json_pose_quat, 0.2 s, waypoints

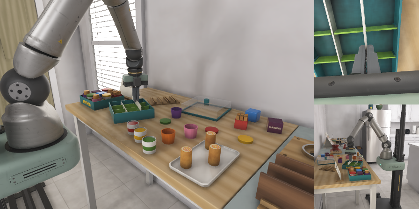R 478 90 73, 2 4 -100, 92 -38 0, 2. Base. Camera -38 -638 339, 63 71 -31, 74 -67 -1
{"arm": {"position": [0.478, 0.090, 0.073], "rotation": [0.011, -0.831, -0.556, -0.020], "gripper": 0.002}, "base": [0.000, 0.000, 0.000]}

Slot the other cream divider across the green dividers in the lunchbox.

{"arm": {"position": [0.477, 0.089, 0.072], "rotation": [0.005, -0.831, -0.556, -0.012], "gripper": 0.000}}
